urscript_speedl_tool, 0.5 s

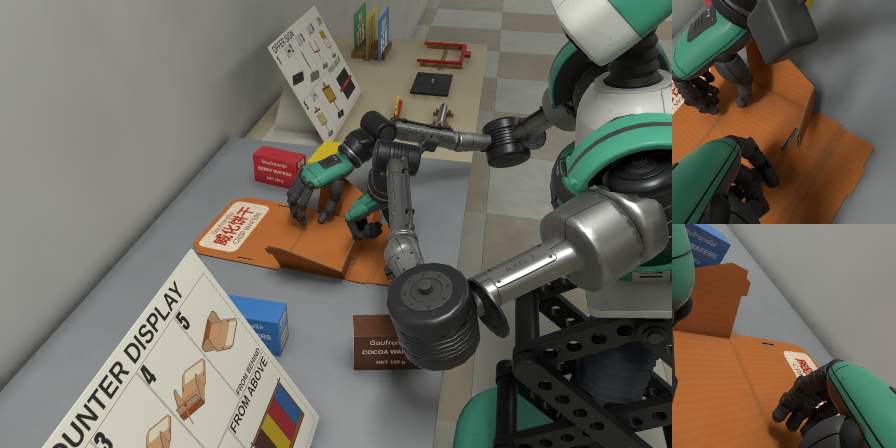R -52 660 1021, -25 96 -12, -86 -27 -42, 27, tips 15 27 124, 21 68 125, 4 69 125, -12 68 121, -28 71 109. L 87 647 916, 29 95 -7, 67 -26 -69, 29, tips 16 -17 107, 16 -77 108, 6 -44 74, -10 -41 66, -21 -39 60. Base. Camera 683, 0 55 83, 100 1 0

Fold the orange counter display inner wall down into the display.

speedl(in_tool([0.000, 0.000, 0.000, 0.00, 0.00, 0.00]), a=5) # right
rq_move(133) # right
set_thumb([0.000, 0.000, 0.000]) # right
set_index([0.000, 0.000, 0.000]) # right
set_middle([0.000, 0.000, 0.000]) # right
set_ring([0.000, 0.000, 0.000]) # right
set_little([0.000, 0.000, 0.000]) # right
speedl(in_tool([0.016, 0.025, 0.027, 0.66, 0.01, 0.12]), a=5) # left
rq_move(178) # left
set_thumb([0.000, 0.000, 0.000]) # left
set_index([0.000, 0.000, 0.000]) # left
set_middle([0.000, 0.000, 0.000]) # left
set_ring([0.000, 0.000, 0.000]) # left
set_little([0.000, 0.000, 0.000]) # left
set_base([0.000, 0.000, 0.000])
